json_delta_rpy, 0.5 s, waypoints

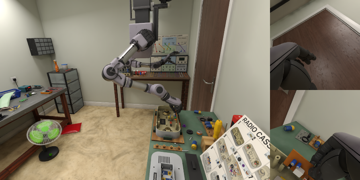R 270 -348 107, 15 10 -98, 98 12 16, 0, tips 15 41 124, 21 54 125, 5 52 125, -12 43 56, -28 41 51. L 311 270 381, 98 -14 -16, -17 -4 -98, 96, tips 15 12 123, 26 -105 124, 5 -106 125, -16 -106 122, -40 -102 103. Base. Camera 169 -1213 590, -20 91 -35, 98 19 -4

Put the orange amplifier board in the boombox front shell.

{"right": {"position": {"x": 0.1, "y": -3.1, "z": -7.1}, "thumb": {"thumb_x": 1.8, "thumb_y": 12.9, "thumb_z": -5.1}, "index": {"index_x": -1.0, "index_y": -7.1, "index_z": -2.8}, "middle": {"middle_x": 0.0, "middle_y": -5.4, "middle_z": -2.8}, "ring": {"ring_x": 0.1, "ring_y": 0.0, "ring_z": -0.1}, "little": {"little_x": 0.4, "little_y": -0.7, "little_z": 0.6}}, "left": {"position": {"x": 0.3, "y": 0.0, "z": 0.1}, "index": {"index_x": 0.0, "index_y": 0.1, "index_z": 0.0}, "middle": {"middle_x": 0.0, "middle_y": 0.1, "middle_z": 0.0}}}
